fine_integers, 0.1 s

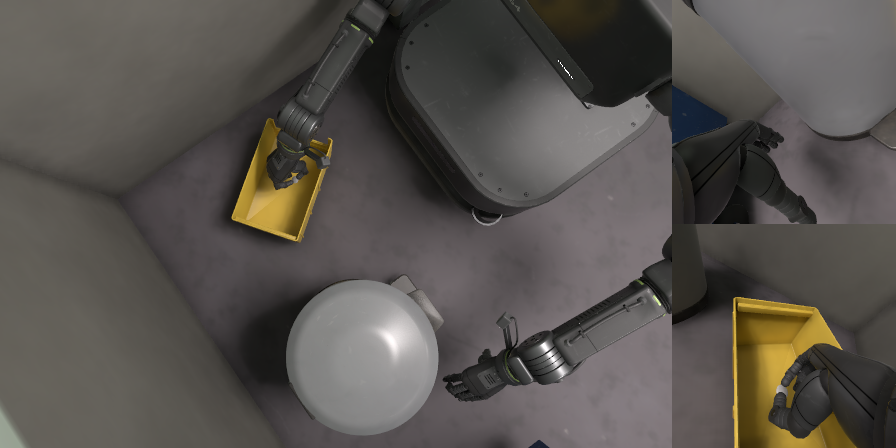R 484 -124 88, -17 27 -95, 98 -8 -20, 4, tips 15 26 90, 15 49 91, 5 37 59, -8 35 53, -17 33 48. L 424 401 160, 0 0 -100, -100 0 0, 81, tips 13 10 103, 18 -89 104, 3 -90 105, -11 -90 102, -24 -88 86. Camera 536 99 1225, -6 -8 -99, -81 58 0
48407,-12441,8781,-21028,-18825,-709,365,1456,2637,9004,1529,4854,9135,539,3670,5914,-795,3454,5299,-1743,3297,4802,42405,40085,15965,22204,-22198,-18,8060,1262,1032,10331,1775,-8902,10426,335,-8951,10526,-1056,-9013,10209,-2368,-8785,8575

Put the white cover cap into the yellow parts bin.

48315,-12425,2993,-21059,-18835,-752,159,1457,2720,8958,1519,4748,9070,535,3687,5874,-798,3458,5297,-1719,3291,4806,42413,40076,15957,22214,-22206,-4,8060,1262,1032,10331,1776,-8902,10426,335,-8951,10525,-1057,-9013,10209,-2368,-8785,8575
